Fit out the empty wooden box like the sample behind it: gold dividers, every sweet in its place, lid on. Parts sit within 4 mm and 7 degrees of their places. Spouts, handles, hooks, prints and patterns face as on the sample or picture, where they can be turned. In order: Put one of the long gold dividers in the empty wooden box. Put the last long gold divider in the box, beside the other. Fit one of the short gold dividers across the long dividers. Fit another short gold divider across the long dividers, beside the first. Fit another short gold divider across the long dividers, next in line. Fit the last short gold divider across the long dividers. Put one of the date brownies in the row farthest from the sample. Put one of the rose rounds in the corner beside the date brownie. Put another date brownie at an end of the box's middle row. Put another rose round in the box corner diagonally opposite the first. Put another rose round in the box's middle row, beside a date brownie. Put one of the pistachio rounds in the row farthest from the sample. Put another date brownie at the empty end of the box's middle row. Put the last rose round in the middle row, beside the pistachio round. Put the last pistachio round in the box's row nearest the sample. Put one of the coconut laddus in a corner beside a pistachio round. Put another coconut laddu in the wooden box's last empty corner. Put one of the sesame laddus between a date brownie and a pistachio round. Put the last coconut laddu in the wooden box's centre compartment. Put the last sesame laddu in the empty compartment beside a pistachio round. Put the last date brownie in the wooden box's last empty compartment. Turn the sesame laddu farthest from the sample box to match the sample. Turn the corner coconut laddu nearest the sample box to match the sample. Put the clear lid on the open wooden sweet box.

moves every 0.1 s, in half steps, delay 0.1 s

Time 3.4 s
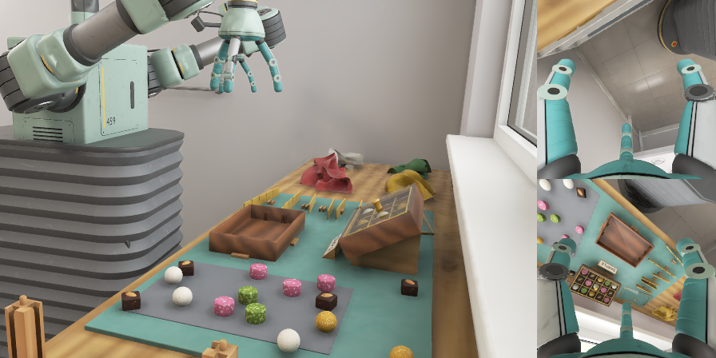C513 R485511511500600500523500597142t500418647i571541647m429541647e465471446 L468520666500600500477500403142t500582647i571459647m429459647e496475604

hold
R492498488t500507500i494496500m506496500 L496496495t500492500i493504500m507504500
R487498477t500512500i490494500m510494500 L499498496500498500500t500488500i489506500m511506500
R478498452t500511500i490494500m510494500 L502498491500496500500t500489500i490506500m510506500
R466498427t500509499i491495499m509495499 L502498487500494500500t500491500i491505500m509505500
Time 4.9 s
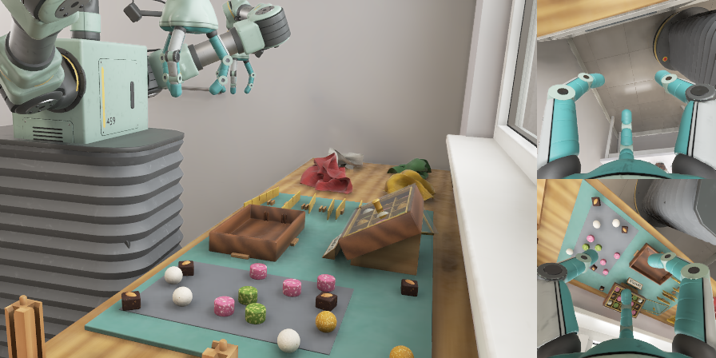C513 R464511457500600500523500597068t500450647i533519640m467519640e424477401 L474519650500600500503500400071t500550647i535480647m465480647e498475586

R442536375t500512491i497498494m503498494 L515498445500474500500t500488500i489506500m511506500
R445562377t500512488i499499498m501499498 L518498447500474500500t500488500i489507500m511506500
R445588378t500512492i497498499m503498499 L518500447500474500500t500487500i489506500m511506500
R447600382t500513498i488493494m512493494 L518498447500474500500t500487499i494503499m505503499
R452600395t500499501i499500500m501500500 L518498447500474500500t500487499i496502499m505503499
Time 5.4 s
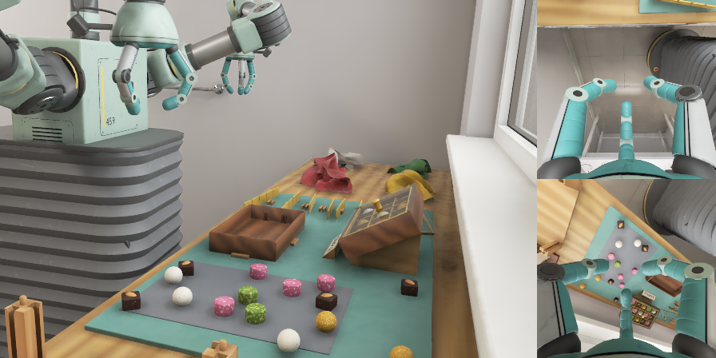C513 R452523429500600501523499597044t500469635i526514632m474514632e397492389 L478519638500600500522500403035t500532647i519489647m481489647e498475572

R457590412t500498497 L516498449500474500500t500493499m502501499
R469566438t500498497i505503503m495503503 L516498449500474500500t500494497i488507495m512507495
R480542460t500500498i503502501m497502501 L516500449500474500500t500498500i499501500m501501500
R491520482499500498500t500501499 L519500451499474498500t500497501
L519500451499474498500t500499502
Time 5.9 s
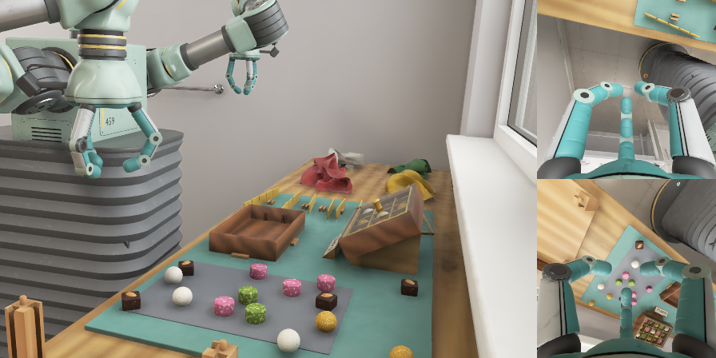C513 R445539413500600501523500597043t500469633i525515632m475515632e383503387 L482519626499600501541501409017t500521645i512493645m488493645e495475558

L518498449498474499500i501499501m499499501
L516498449498474501500t500490495i486508493m513508493
L516498449500476500500t500498500i501500500m499499500
L516500449500476500500
L516500449500474500500
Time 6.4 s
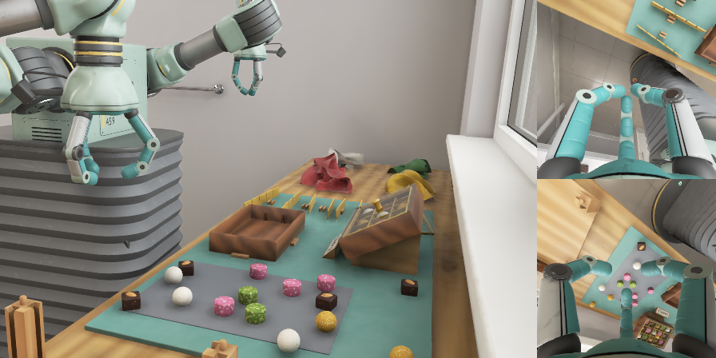C513 R445540412501600501523499597044t500470632i526515632m474515632e383503387 L487519615500600501558501419009t500515645i510494644m490494644e489475546

L518502449500474500500m496498502
L518514449500474500500e481528449
L518530449499474498500e506578457
L516560449498474499500e530640468
L519586451498474501500e536680479
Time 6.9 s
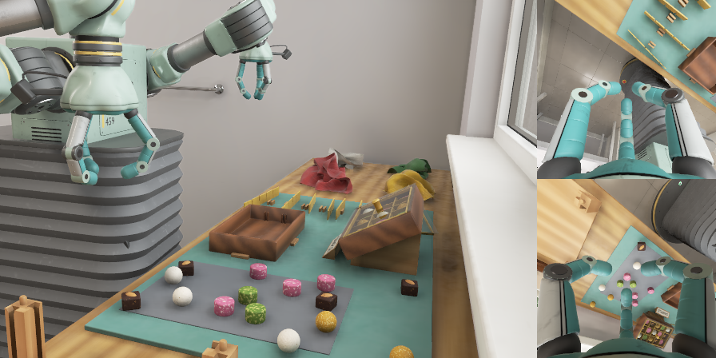C513 R445540412501600501523499597044t500470632i526515632m474515632e383503387 L491522603500600501573501432020t500518647i516491646m484491647e488486536

L516600454498476501500e525690486
Re502500499 L511590466500482500500e508660491
L503558482500490500500e499596498
Le498540501
L498504501498498499500
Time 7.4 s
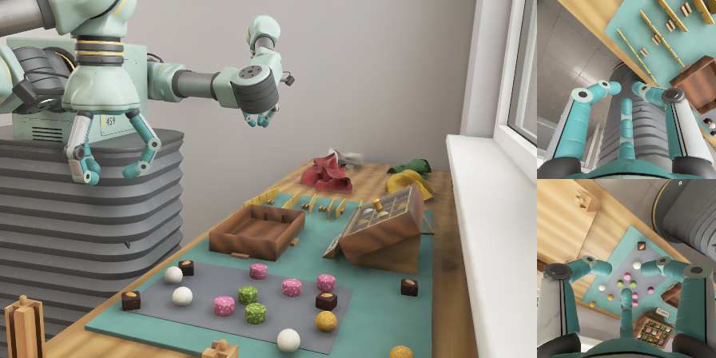C513 R445540412501600501523499597044t500470632i526515632m474515632e383503387 L495540594499600501582501443020t500518647i516491646m484491647e491516534

hold
hold
hold
hold
hold
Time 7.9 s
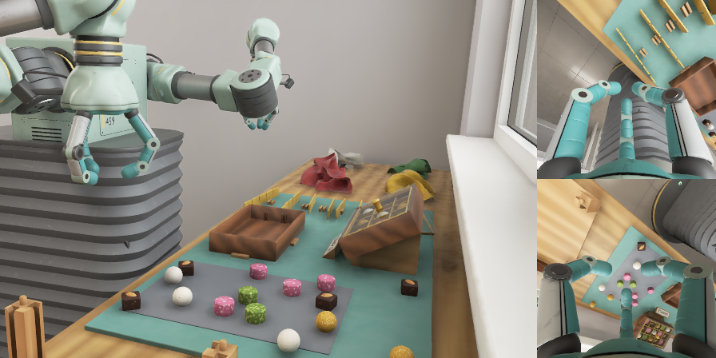C513 R445540413501600501523499597044t500470632i526515632m474515632e383503387 L495541594500600500582500443020t500518647i516491646m484491647e491516534

R497494505 L497496505
hold
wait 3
L499498504
L502498508501504498500
L511500516504508493500
